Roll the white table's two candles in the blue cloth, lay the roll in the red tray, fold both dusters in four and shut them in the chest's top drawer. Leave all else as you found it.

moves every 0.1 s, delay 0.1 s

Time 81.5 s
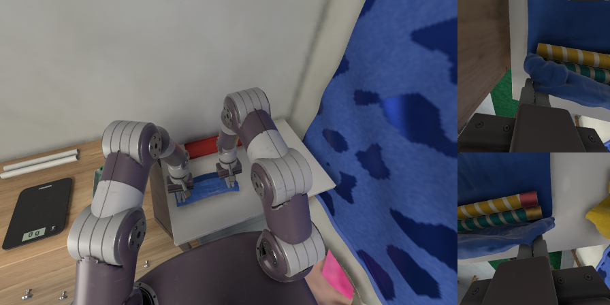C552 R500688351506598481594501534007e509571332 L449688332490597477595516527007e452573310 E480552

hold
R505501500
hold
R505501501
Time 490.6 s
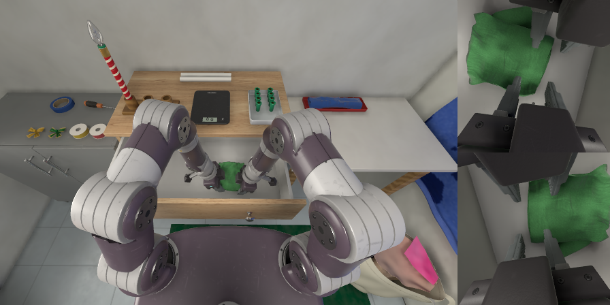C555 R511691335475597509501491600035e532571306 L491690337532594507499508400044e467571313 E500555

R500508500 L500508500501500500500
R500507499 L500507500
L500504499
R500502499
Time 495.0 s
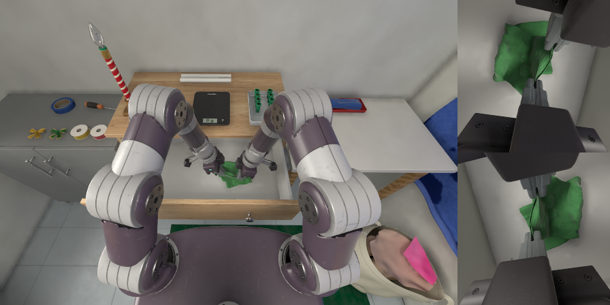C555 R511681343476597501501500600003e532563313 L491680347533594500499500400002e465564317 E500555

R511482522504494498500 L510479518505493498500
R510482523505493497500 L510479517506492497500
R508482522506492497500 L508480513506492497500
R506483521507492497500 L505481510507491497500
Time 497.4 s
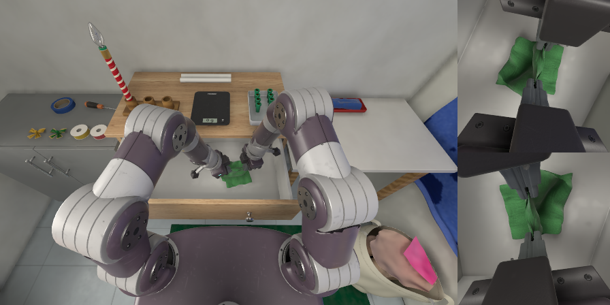C555 R518683353485599506472490595003e533567318 L499682348540589521528510404002e467569308 E500555

R503522487491500497500 L502523489491500497500
R503520490492500497500 L502520490492499497500
R502513494495500498500 L501512494495499499500
L500504497498500500500
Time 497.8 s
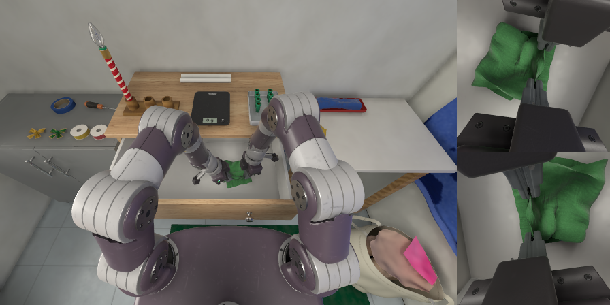C555 R519691349489599495471502596003e532572322 L500690344543590511528498404002e468574313 E500555

L499501498
hold
hold
hold
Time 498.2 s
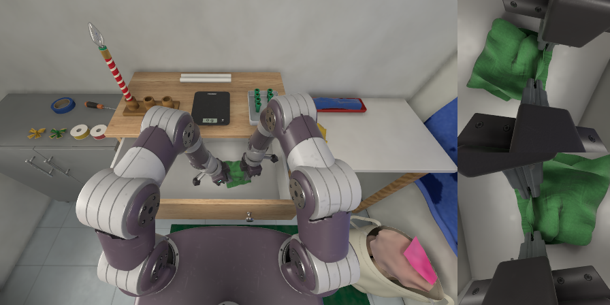C555 R519692348489599493471503596003e532573323 L500691344543590509528497404002e468575314 E500555

R501501496 L500500497
R502501492 L501500496
R503501490 L501501495
R503500491 L501501495
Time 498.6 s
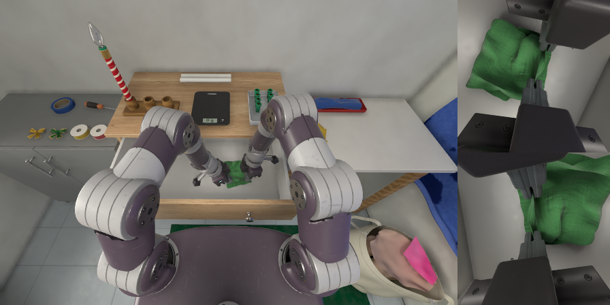C555 R520692346489599493471503596003e532573322 L500691343543590509528497404002e468575314 E500555

R502501494
hold
hold
L499500499
R500500499500500500513 L499500498500500500514
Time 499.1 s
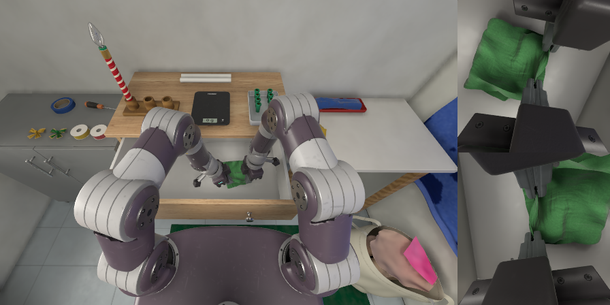C555 R520692345489599493472503596003e532572321 L500691342543590509528497404002e468575313 E500555

R501500496 L500500496
R502501493500500500524 L501501494500500500518
R502501492 L502501492
R502501492 L502500492
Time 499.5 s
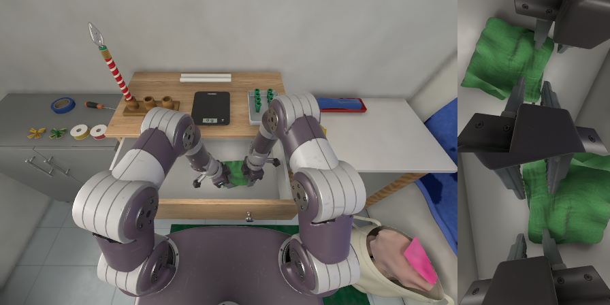C555 R521692343489599493472503596032e533572321 L500691340543590509528496404032e468575312 E500555

hold
R500498498 L501499498
R500488500 L501488499
R500478499 L500477499
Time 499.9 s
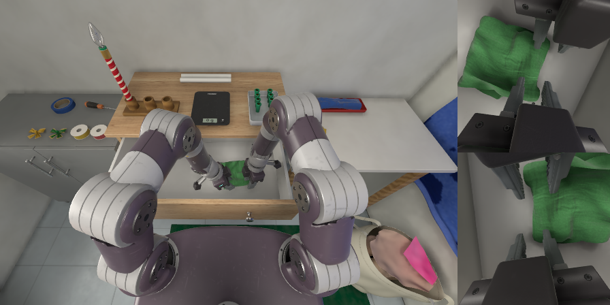C555 R521691341489599493472503596032e533569319 L501690339543590509528496404032e468573310 E500555

R501472498 L497471498
R501471497 L494471497
R502472497 L489473496
R502475496 L486476496
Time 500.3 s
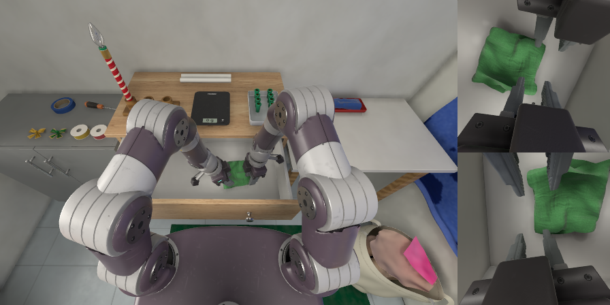C555 R521679341489599494472503596032e535560313 L499678338543590510528497404032e465561306 E500555

R502485496 L490486497
hold
hold
hold
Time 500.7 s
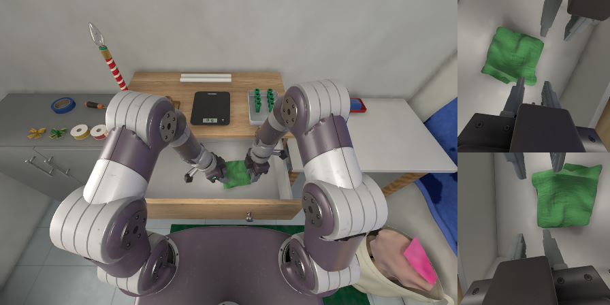C555 R522673340489599493472503596032e536557311 L496672338543590509528497404032e464558304 E500555

R501487501 L498487499
R503473503501500500505 L495473499500499501506
R508468505503498500500 L491469500502497505500
R513470508506495500507 L487471503504494509511
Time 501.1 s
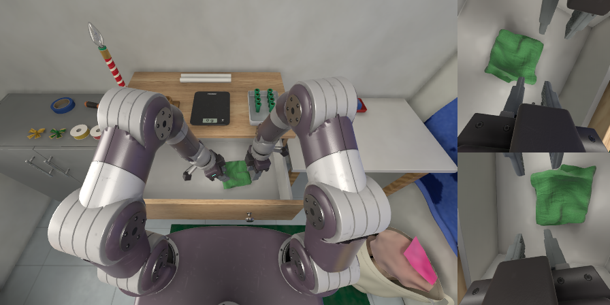C555 R523668341489599494472503596037e537553307 L495667338542590509529497404034e462554301 E500555

R521474510507494500500 L484473506504493511500
R527475512509494501506 L482476509504493513505
R531480513509494501500 L481481511504493512500
R531485511507494500500 L482486511504494510500
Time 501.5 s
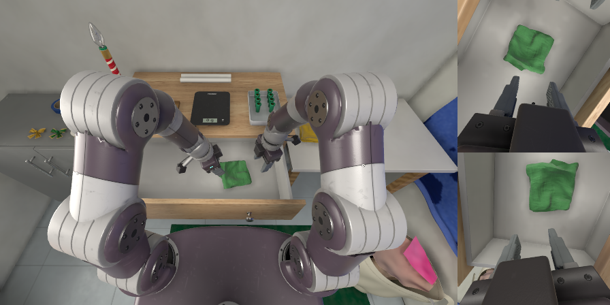C555 R533654346488599505463491592050e544545298 L488654341525595519538508408050e462541293 E500555

R520492507504496499500e509493497 L488493507502496507500e500494495
Le500499497
hold
hold
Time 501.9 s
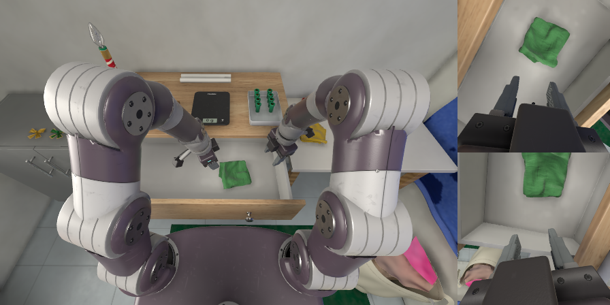C555 R540651349488599510459486590050e546543297 L484651344516596522541514410050e462539292 E500555

hold
hold
R500501499
L499501499
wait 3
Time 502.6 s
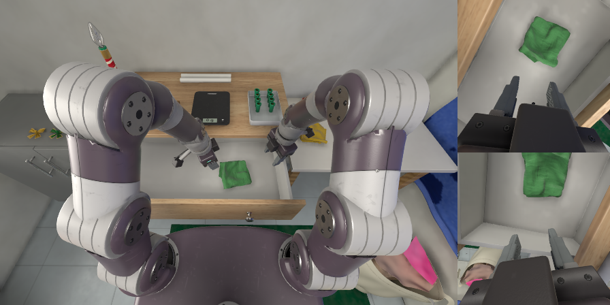C555 R540651349488599510459486590050e546543297 L483651344516596522541514410050e462539292 E500555

R500498499 L500498498e500497499
R500492499e500490500 L500492499e499490499
R500484499e500482500 L500484499e500481500
R500479499e500477500 L499479499e500476501
R500478499e500476500 L500478499e500476501
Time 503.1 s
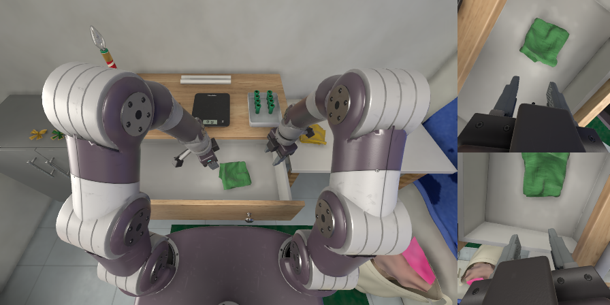C555 R540651349488599510459486590050e546542297 L483650343516596522541514410050e462538292 E500555

R499483499e500481500 L500483499e500481500
R499491499e500490499 L500492499e500491499
R500498499e500497499 Le499498498
hold
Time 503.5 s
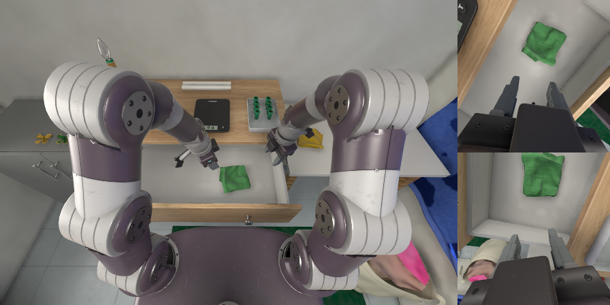C555 R540651349488599510459486590050e546543297 L483651344516596522541514410050e462539292 E500555

hold
hold
B500499500
B502493500
B504483500
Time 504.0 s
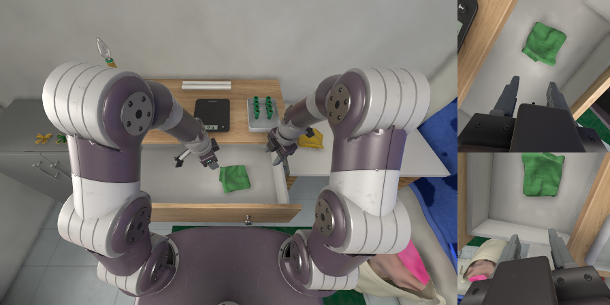C555 R540651349488599510459486590050e547543297 L484650344516596522541514410050e463539292 E500555

B506473500
B508464500
B510454500
B511447500
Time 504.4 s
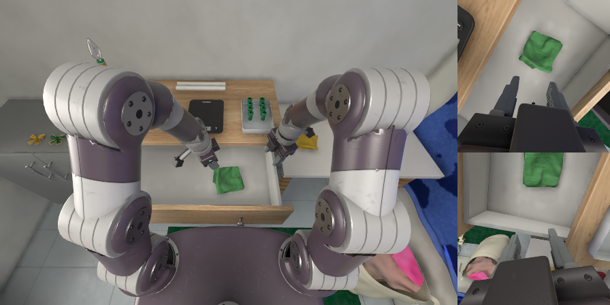C555 R540651349488599510459486590050e550543298 L484650344516596522541514410050e465539293 E500555

B513441500
B514437500
B515433500
B514433500
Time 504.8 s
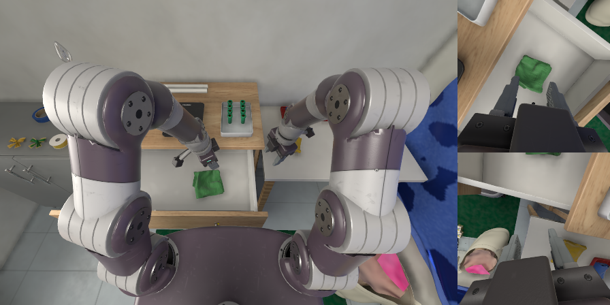C555 R540651349488599510459486590050e551543298 L484650344517596522541514410050e466539293 E500555

B514434499
B514436499
B513440500
B512446500
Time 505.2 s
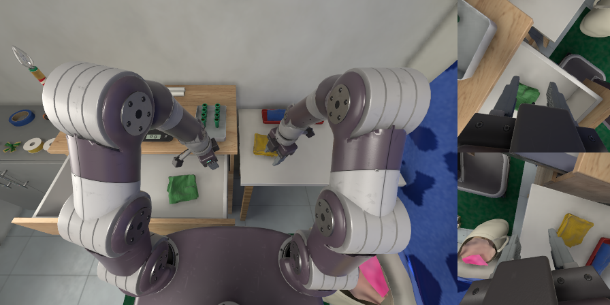C555 R540651349488599510459486590050e549543298 L483650344516596522541514410050e464539293 E500555

B510453500
B509461500
B506471500
B504481500
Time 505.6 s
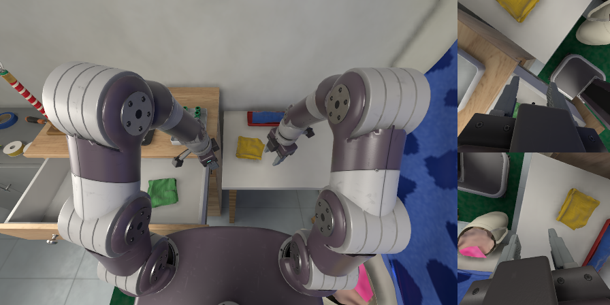C555 R539651349488599510459486590050e546543297 L483650344516596522541514410050e462539292 E500555

B502491500
B507495500
B518492500
B532486500
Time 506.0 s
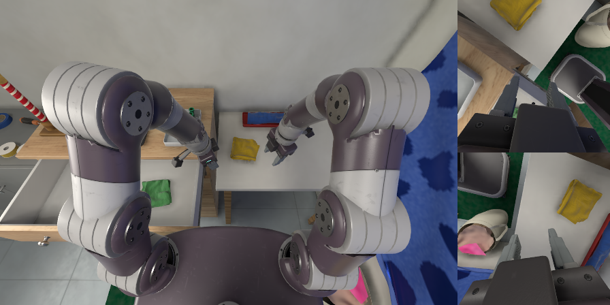C555 R540650350488599510459486590050e547543300 L484650344516596522541514410050e463539295 E500555

B543481500
B550478500
L501502502500500500500 B550478500
B544480500
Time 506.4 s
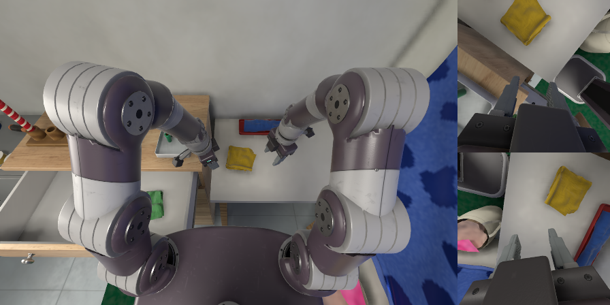C555 R540651349488599509459486590050e547543299 L483651343516596522541514410050e463539294 E500555

B533485500
R498499495501500500500 B519491500
hold
hold
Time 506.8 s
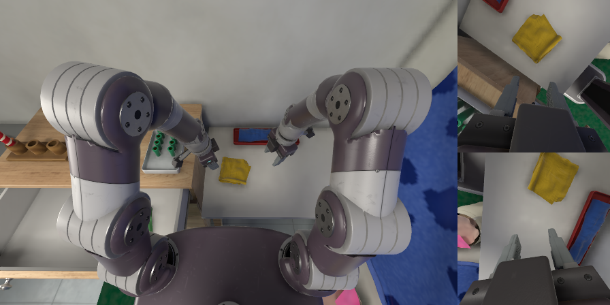C555 R539651348488599509459486590050e546543295 L483651342516596522541514410050e461539290 E500555

hold
hold
hold
hold
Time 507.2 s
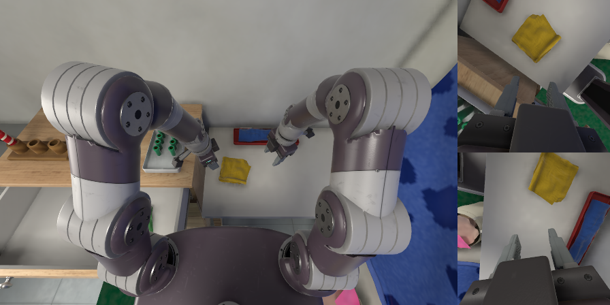C555 R540651349488599510459486590050e546543298 L484650344517596522541514410050e462539292 E500555

hold
hold
R500500498
hold
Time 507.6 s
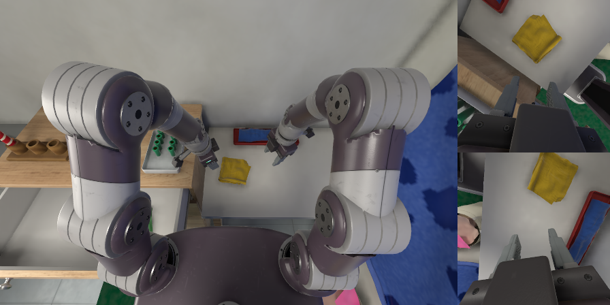C555 R540651349488599510459486590050e546543297 L483650344516596522541514410050e462539292 E500555

R498503502500498500500 L503503500500498499503
R495506507499493500500 L509506500501493497500
R493509511499488500503 L514509500502489496500
R493511513499487499500 L516511500502488496500
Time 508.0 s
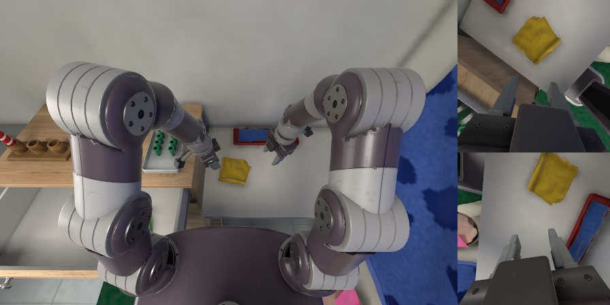C555 R539652350488599509455487588050e546544299 L485651344517596524546514412053e463540293 E500555

R492515513499486499503 L518514500502487495503
R490518513499485500500 L518517500503485494500
R488521512499484500500 L519520500503485494500
R488523511499484500500 L519523500503485494500
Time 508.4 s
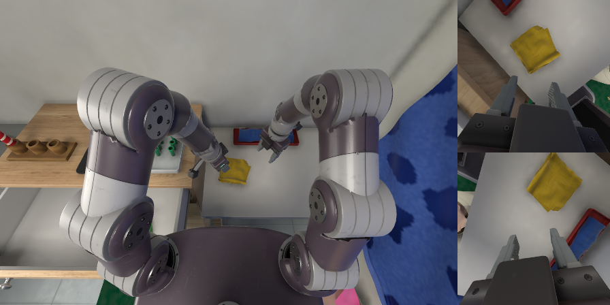C555 R534659357487599503435489575056e543552310 L494658344518593531565512425056e469546294 E500555

R487526511499483500505 L520526500503484494505
R486528510499483499500 L520528500504484494500
R487530508500484499500 L520529501504484494500
R486533507500484499500 L520531502505485494500
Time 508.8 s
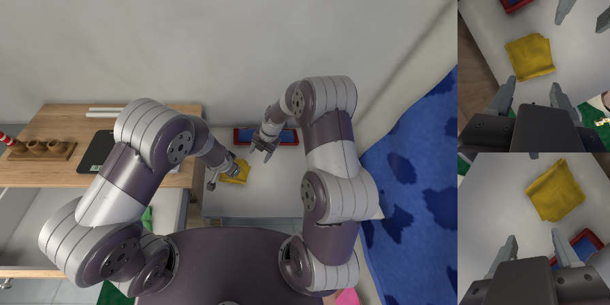C555 R530668361488599498420492559061e541560317 L501668345517591539580510441061e473556293 E500555

R486535506500486499503 L519533503506486495504
R486536505500487500500 L517535503506488495500
R487536504500487500500e495515509 L516536503505488495500e514539499
R486537503500488499500 L515536504505489496500
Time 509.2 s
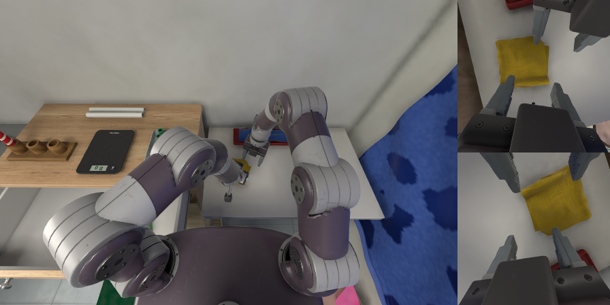C555 R523685365490599494408493538064e535575327 L510684347513586550592508462065e482576293 E500555

R489531502500491499500 L512529503504491497500
R494516501501495500500 L506515501
R498504499501499500503
hold
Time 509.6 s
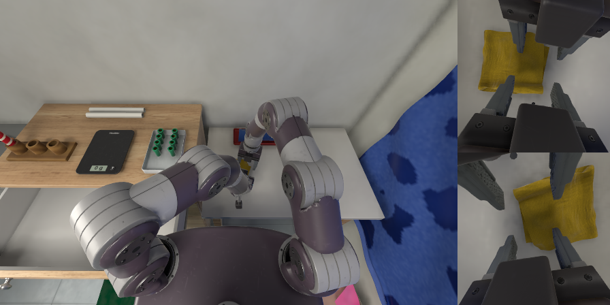C555 R519695365492599493404494527065e532582330 L514694348510583555596506472065e486584293 E500555

R500500499
hold
hold
hold
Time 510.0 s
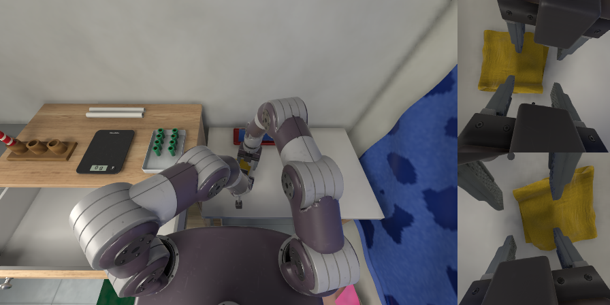C555 R520695366492599493404494528067e532582330 L514693348511583555596506472065e486584294 E500555

hold
hold
R500509500500500500497 L501509501501500500497
R500517500 L503518502
R500520500 L502520502
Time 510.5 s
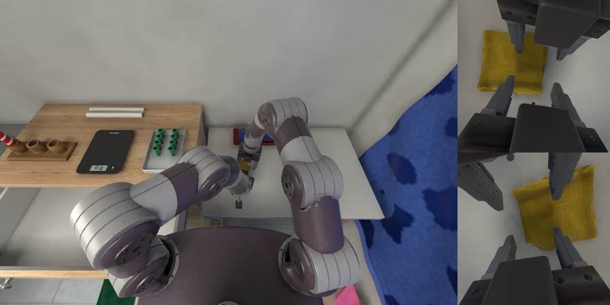C555 R520696366492599493404494528064e532583331 L514694348511583555596506472064e486585294 E500555

R500517500 L501517500500500500500
R499513499 L500513499
R499509499 L500509499
R500506499 L499506499
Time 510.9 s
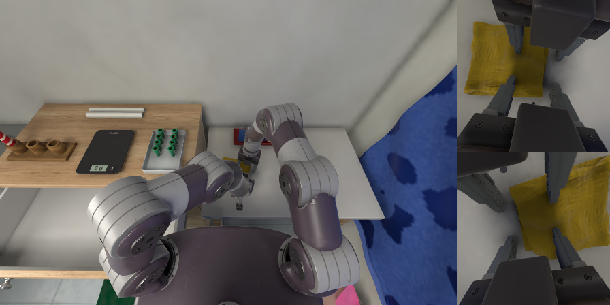C555 R519703366492599493404494528064e531589332 L515702349510583555596507472062e488592295 E500555

R500505499500500500491 L499504499500500500492
R498506499500500501500 L498503500
R496505500500500501490 L496503501500500501489
R494506500500500501500 L494503501
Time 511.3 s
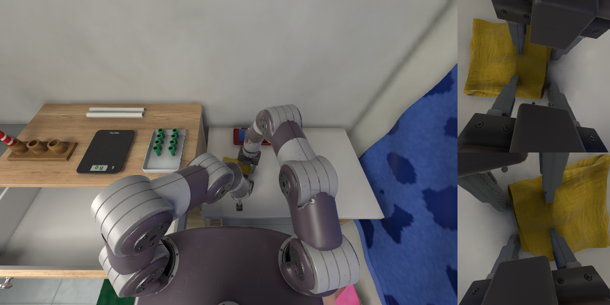C555 R519704367491599494404493528047e531589333 L514703349511582556596506472046e488593296 E500555

R493505501500500501490 L494503501500500501490
R492506501500500502490 L493503502500500502490
R494505500500500502493 L493503501500500502493
R494506500500500502500 L494503501500500502500
